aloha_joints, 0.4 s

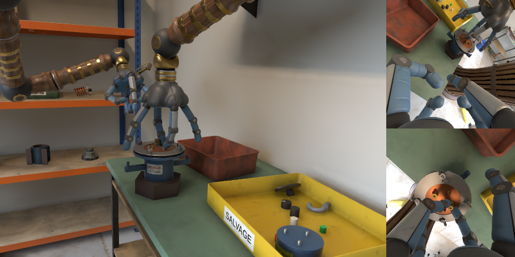R joints 22 101 -116 127 82 -62 -160, 458 -7 162, 0 0 -100, -9 -100 0, 8, tips 0 -13 179, 115 0 177, 0 14 178, -116 0 177. L joints 87 47 -81 113 101 -99 110, 499 291 219, -11 -76 -65, -10 -64 76, 14, tips 0 0 178, 34 0 132, 0 -34 132, -34 0 132. Torso joints 397. Base. Camera 16 -762 401, 57 79 -22, 82 -58 4
[1.525, 0.823, -1.419, 1.977, 1.768, -1.727, 1.928, 0.07, 0.000, 0.000, 0.178, 0.034, 0.000, 0.132, 0.000, -0.034, 0.132, -0.034, 0.000, 0.132, 0.382, 1.761, -2.031, 2.221, 1.434, -1.089, -2.787, 0.04, 0.000, -0.013, 0.179, 0.115, 0.000, 0.177, 0.000, 0.014, 0.178, -0.116, 0.000, 0.177, 0.397, 0.000, 0.000, 0.000]

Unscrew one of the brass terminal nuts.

[1.524, 0.824, -1.417, 1.978, 1.769, -1.727, 1.930, 0.07, 0.000, -0.001, 0.178, 0.034, 0.000, 0.132, 0.000, -0.034, 0.132, -0.034, 0.000, 0.133, 0.390, 1.739, -2.008, 2.213, 1.441, -1.125, -2.239, 0.05, 0.000, -0.014, 0.179, 0.116, 0.000, 0.177, 0.000, 0.016, 0.178, -0.116, 0.000, 0.177, 0.396, 0.000, 0.000, 0.000]
